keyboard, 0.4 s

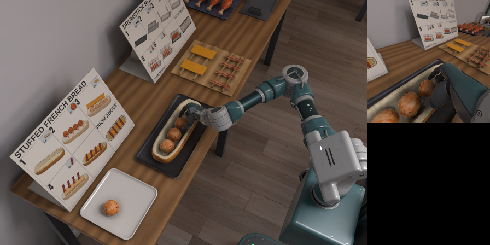R 21 1162 825, -56 83 -5, -9 0 100, 32, tips 15 14 124, 15 77 125, 6 45 63, -10 43 56, -22 42 51. Base. Camera 1212, 2 82 58, 100 -3 0

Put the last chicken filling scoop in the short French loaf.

> a1 r10 s2 z10 thumb 1 -6 0 index 0 7 0 middle 0 -1 7 ring 0 -1 4 little -1 -1 4
